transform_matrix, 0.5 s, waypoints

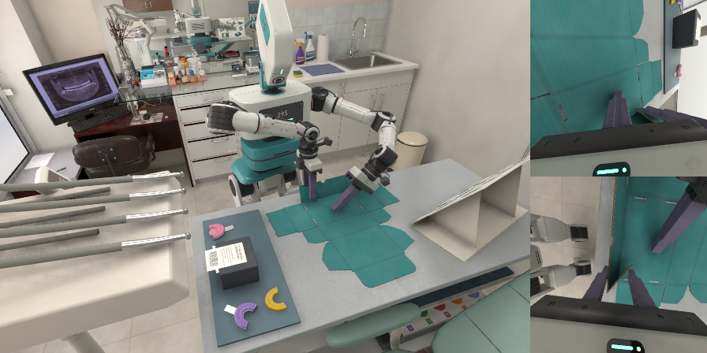R 379 -5 48, 5 5 -100, 99 -16 4, 45. L 476 52 17, -11 -67 -73, -12 -72 68, 0. Base. Camera 1100 -512 742, -75 33 -58, 43 90 -4
right matrix: 0.155 0.987 0.049 0.379 0.986 -0.157 0.046 -0.005 0.053 0.041 -0.998 0.048; gripper: 0.045
left matrix: 0.986 -0.123 -0.109 0.476 -0.165 -0.722 -0.672 0.052 0.004 0.681 -0.733 0.017; gripper: 0.000
base: 0.000 0.000 0.000

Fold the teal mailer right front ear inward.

right matrix: 0.457 0.889 0.032 0.412 0.888 -0.458 0.028 -0.033 0.039 0.016 -0.999 0.115; gripper: 0.085
left matrix: 0.987 -0.120 -0.105 0.478 -0.160 -0.732 -0.662 0.052 0.002 0.670 -0.742 0.007
